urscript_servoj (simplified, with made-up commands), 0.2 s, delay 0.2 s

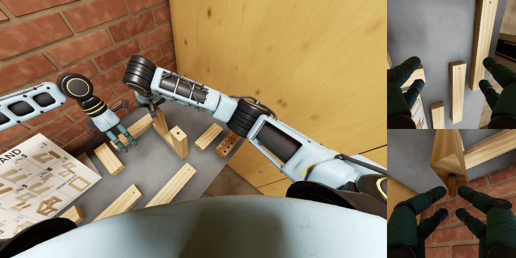R joints 62 -4 -64 83 32 -96 -32, 521 108 1039, 46 11 -88, -18 98 2, 15, tips 18 -15 131, 19 16 131, -19 14 131, -19 -13 131. L joints 89 64 -98 111 107 -84 83, 380 221 993, -29 -21 -93, -74 -57 36, 84, tips 19 50 131, 19 -50 131, -19 -49 131, -19 50 131. Torso joints 765. Base. Camera 121 -7 1449, 51 -7 -86, -13 -99 0
right: servoj([1.0879, -0.0779, -1.1170, 1.4492, 0.5554, -1.6745, -0.5513])
right: rq_move(221)
right: set_thumb([0.018, -0.015, 0.131])
right: set_index([0.019, 0.016, 0.131])
right: set_middle([-0.019, 0.014, 0.131])
right: set_ring([-0.019, -0.013, 0.131])
left: servoj([1.5530, 1.1103, -1.7162, 1.9349, 1.8707, -1.4711, 1.4445])
left: rq_move(64)
left: set_thumb([0.019, 0.050, 0.131])
left: set_index([0.019, -0.050, 0.131])
left: set_middle([-0.019, -0.049, 0.131])
left: set_ring([-0.019, 0.050, 0.131])
set_torso([0.765])
set_base([0.000, 0.000, 0.0000])

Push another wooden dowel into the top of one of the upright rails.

right: servoj([1.1041, -0.0817, -1.1028, 1.4586, 0.5662, -1.6985, -0.5530])
right: rq_move(222)
right: set_thumb([0.018, -0.016, 0.131])
right: set_middle([-0.019, 0.015, 0.131])
right: set_ring([-0.019, -0.015, 0.131])
left: set_middle([-0.019, -0.050, 0.131])
set_base([0.000, 0.000, -0.0004])
